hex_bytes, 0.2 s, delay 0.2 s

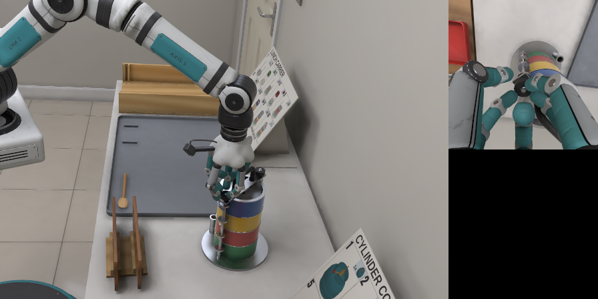R 78 762 1036, 0 100 0, 64 0 77, 32, tips 0 -34 147, 16 -4 146, 11 13 146, 13 -17 93, -15 -5 146. Base. Camera 997, 5 53 85, 100 -9 0

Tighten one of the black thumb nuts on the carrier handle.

8018017FB802803799C638008258008008008008008008007B387385A800800800800800800
